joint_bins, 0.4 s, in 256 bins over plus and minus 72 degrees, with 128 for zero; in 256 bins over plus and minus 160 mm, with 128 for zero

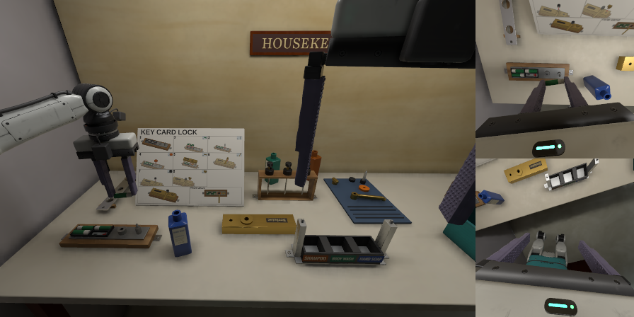R joints 144 9 -106 77 -37 98 -116, 373 -11 393, 0 0 -100, 0 -100 0, 128. L joints 112 75 -101 79 93 -100 38, 438 539 174, 0 0 -100, 56 -83 0, 49. Torso joints 360. Base. Camera 153 39 519, 80 38 -45, 43 -90 0

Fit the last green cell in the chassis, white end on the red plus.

128 128 128 128 128 128 128 255 120 142 126 128 124 138 102 90 128 128 128 128
